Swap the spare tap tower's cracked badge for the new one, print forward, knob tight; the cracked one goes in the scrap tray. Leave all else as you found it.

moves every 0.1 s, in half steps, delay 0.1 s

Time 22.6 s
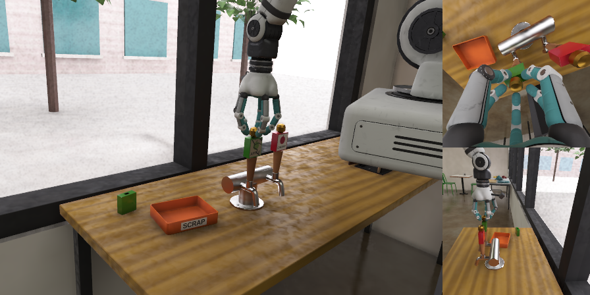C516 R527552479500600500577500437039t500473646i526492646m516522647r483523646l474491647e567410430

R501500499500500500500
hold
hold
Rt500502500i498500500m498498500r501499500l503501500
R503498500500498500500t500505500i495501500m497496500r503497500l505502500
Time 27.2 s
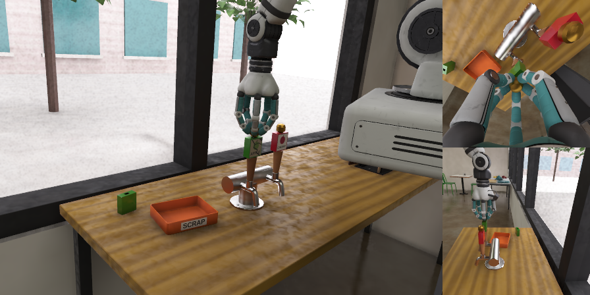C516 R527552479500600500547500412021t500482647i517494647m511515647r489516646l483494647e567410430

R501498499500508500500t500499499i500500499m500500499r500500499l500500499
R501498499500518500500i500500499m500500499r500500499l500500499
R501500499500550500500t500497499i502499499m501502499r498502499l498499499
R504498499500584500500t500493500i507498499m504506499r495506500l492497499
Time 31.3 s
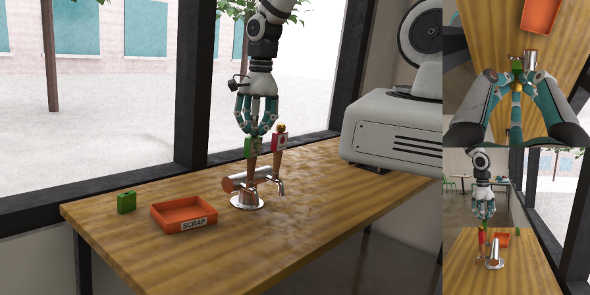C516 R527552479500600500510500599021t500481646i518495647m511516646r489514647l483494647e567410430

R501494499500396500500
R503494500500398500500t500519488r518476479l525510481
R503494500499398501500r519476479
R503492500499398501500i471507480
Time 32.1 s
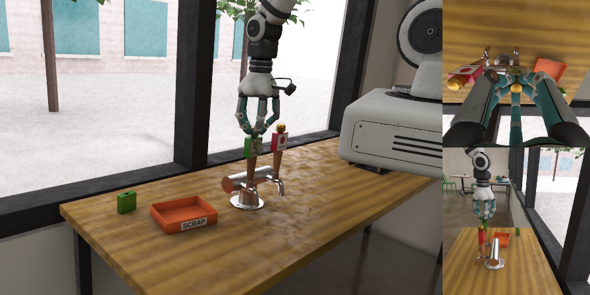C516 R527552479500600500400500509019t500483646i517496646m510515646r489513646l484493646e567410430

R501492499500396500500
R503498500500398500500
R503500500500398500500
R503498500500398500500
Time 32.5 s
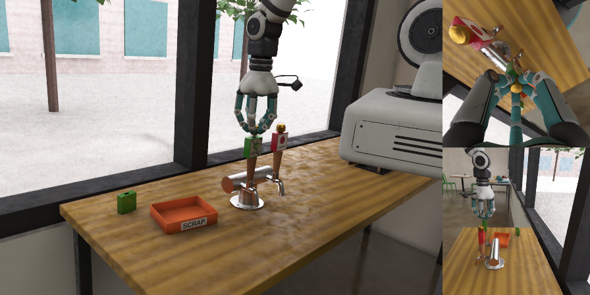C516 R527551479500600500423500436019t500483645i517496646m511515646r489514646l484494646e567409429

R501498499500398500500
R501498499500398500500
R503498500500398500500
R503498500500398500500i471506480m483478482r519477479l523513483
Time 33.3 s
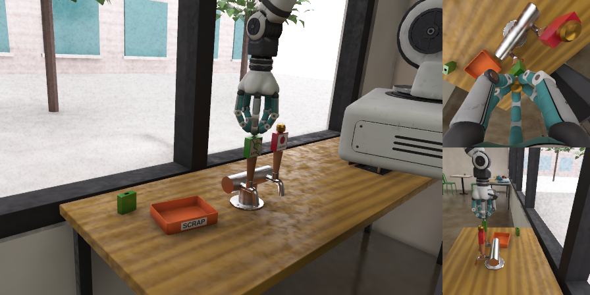C516 R527551479500600500547500412019t500483645i517496646m511515646r490514646l483495646e567409429

R503498500t500512494i478504487m486485489r514483487l516509490
R503496500t500512493m486485488r515482486
R501480496500502500500
R499464490500504500500
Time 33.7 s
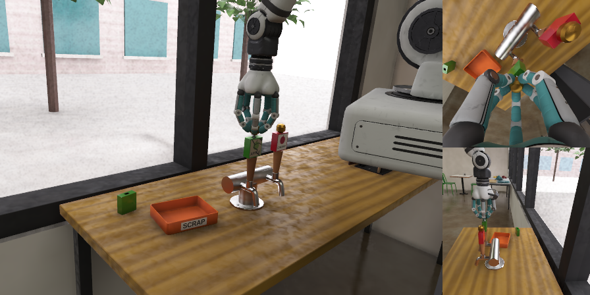C516 R527551479500600500547500412019t500483646i517496646m511515646r490514646l483494646e567409429

R491476465500512500500
R481504435500518500500
R476534423500522500500t500515492i475505484m484483486r516480484l519511488
R477556425500524500500t500514492i476505485m485484487r516481485l517510489
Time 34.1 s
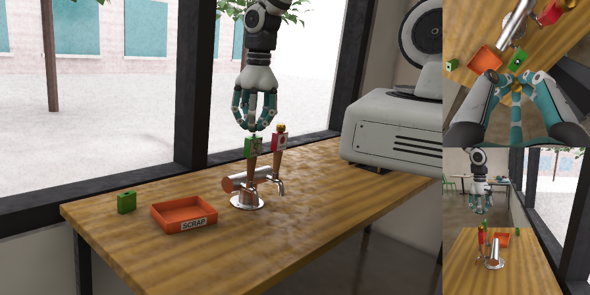C516 R524549469500600500538500407019t500483646i517496646m511515646r490514646l483494646e569407424

R480570433499524501500
R482576439500524503500t499516491i474506483m484482485r517479482l520511486
R484580443501524501500t499518489i472507480m482480482r519477479l523511484
R485582447500524500500i470507479m481479481r519476478l524512483
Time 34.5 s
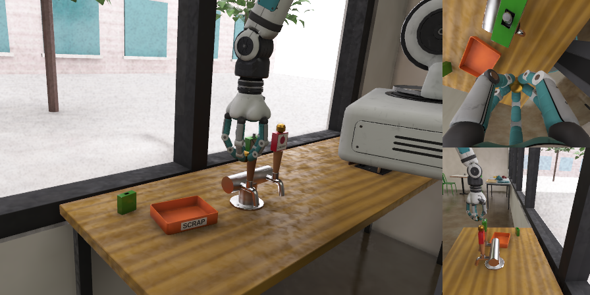C516 R519565454500600500520500402019t500483646i517496646m510515646r489514646l483495646e558411425

R488586450499524501500t499518489
R489588455499524501500t499518489r519476479
R491590462499524501500
R491590467501522501500
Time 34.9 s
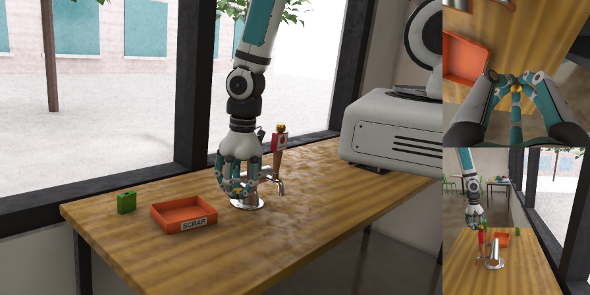C516 R515585444501600500501500400019t500483646i517496646m510515646r489514646l483495646e541422430

R495588477501522501500
R497582486499520501500
R502564493499514501500
R503544497501508501500
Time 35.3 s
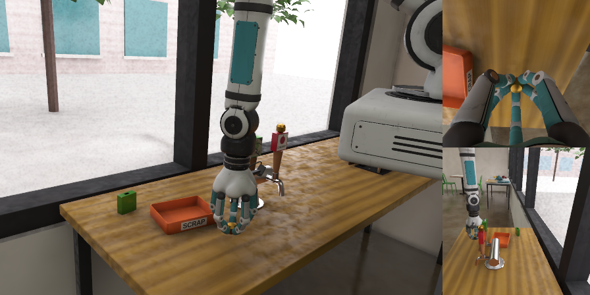C516 R514604439501600500485500401019t500483646i517496646m510515646r489514646l483495646e526439433

R503522500501504501500
R501504501500502500500t499513492i477505485m485484487r516481485l517510489
Rt499512493i478504487m486486488r515483486l516510490
Rt499512493r516482485
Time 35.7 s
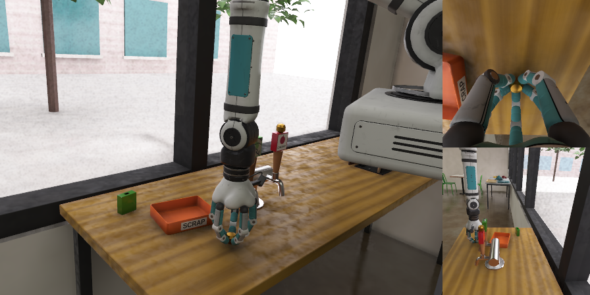C516 R514609439500600500482500402019t500483646i517496646m510515646r489514647l483495646e522445434

Rt499512493
R501502501
R501506501
R501508501
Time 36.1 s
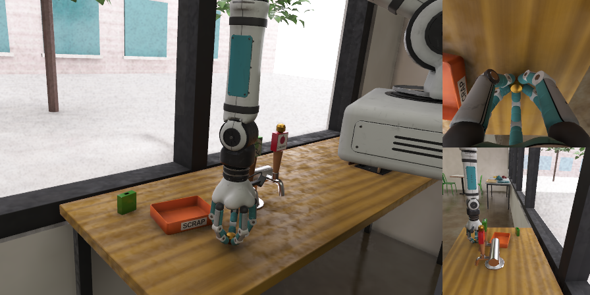C516 R513609439500600500483500402020t500483646i517496646m510516646r489514647l483495646e522445435

R503508500
R503510500
R503498500t499514492i476505484m484484486r517479482l518510488
Rt499515491i474506483m483482485r518478481l520510487
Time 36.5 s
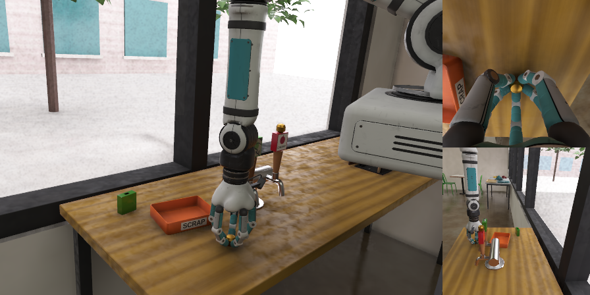C516 R513611439500600500483500402019t500483646i517496646m510516646r489514646l483495646e521447435

Rt499515492
Rt499515491
Rt499515492
Rt499515491
Rt499514492i477505485m485484487r517480484l518510488
Rt500506497i489502494m493492495r508491494l509505495
R503498500500502500500t500499500i499500500m499500500r500499500l500500501
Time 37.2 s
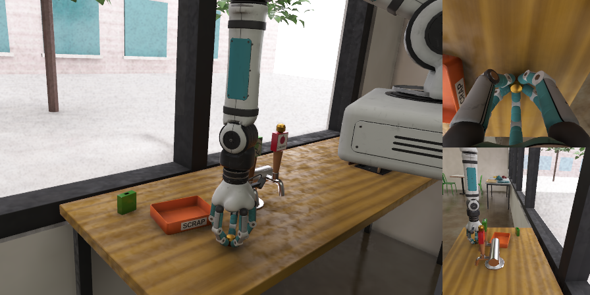C516 R513611439500600500483500402019t500483646i517496646m510516646r489514646l483495646e522447435

Ri501500500m500501500r500501500l499500500
hold
R501500501501502501500t500500499i500500499m500500499r500500499l499500499
Rt500498499i501499499m501501499r499501499l498500499
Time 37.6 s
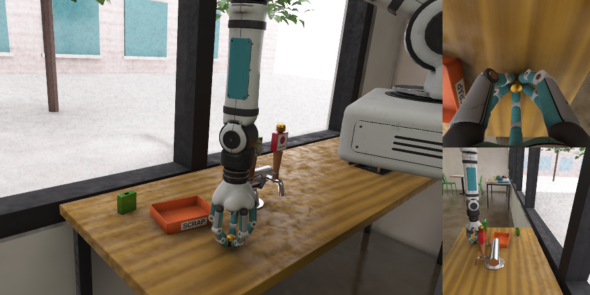C516 R513611439500600500481500402024t500481646i519496647m511517646r488516647l481494647e522446435

R503500500500502500500t500494500i506497500m503505500r496505499l495498500
Rt500489500i511495500m507509500r494509499l490497500
R500488500t500488501i512495501m508510501r493511500l489496501
R501476501t500488501i512496501m508510501r493510501l489496501
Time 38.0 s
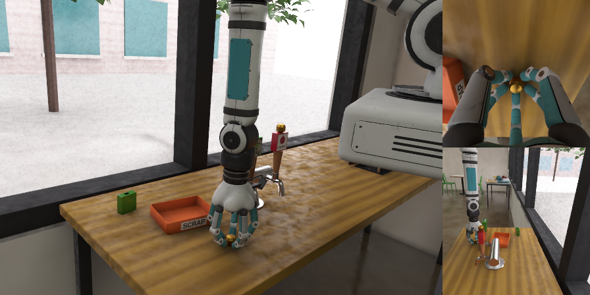C516 R513611439500600500480500402038t500473646i525492646m515523646r484521646l475492646e522447435

R503454500500504500500t500489501i511496501m507509501r493510501l489496501
R504432501500510500500t500491500i509497500m506508500r494508500l490497500
R504414507500514500500t500494500m504504500
R506402511500520500500m502502500r498503500
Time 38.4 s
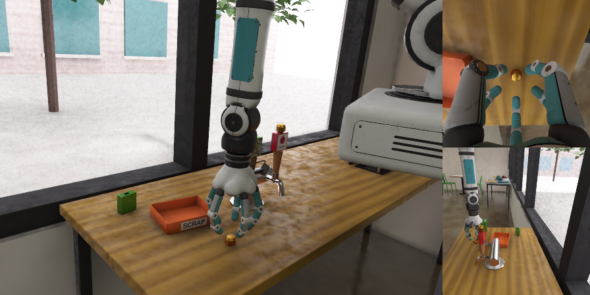C516 R514599439500600500475500403064t500460647i538488647m524533647r476532647l462488647e527438432

R507398518500522500500
R511398526500522500500
R514400531500522500500
R515402536499522499500
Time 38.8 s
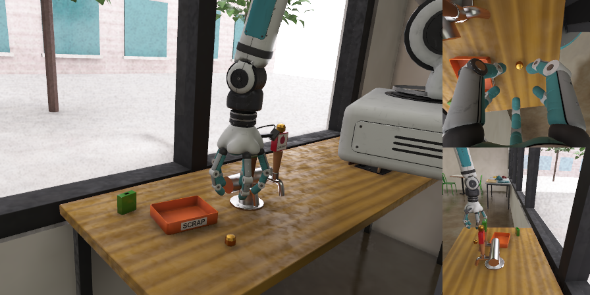C516 R515576444499600500459500409068t500458647i540488647m525534647r475534647l460487647e543420427

R515406541499522499500
R518410550500522500500
R522418560500524500500
R527430571499522499500
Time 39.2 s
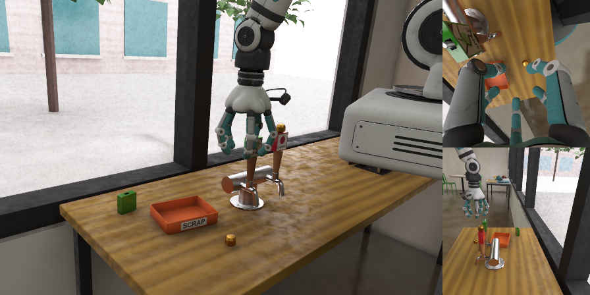C516 R519555454499600500444500417068t500458647i540488647m525534647r475534647l460487647e562408421

R530452585501522499500
R533478594501522499500
R530504585500520500500
R526524570500518500500
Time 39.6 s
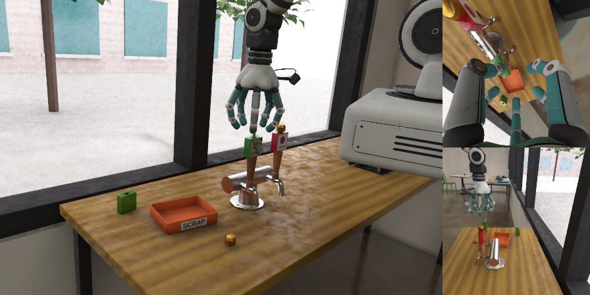C516 R525547472500600500431499428068t500458647i540488647m525534647r475534647l460487647e570406422

R518536544501512499500
R508542517501506499500
R503542503
R501538499
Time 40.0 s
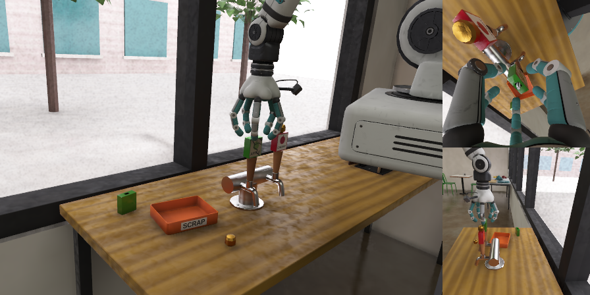C516 R528556480500600499425500434068t500458647i540488647m525534647r475534647l460487647e566411432

R501524499
R501508499
hold
hold
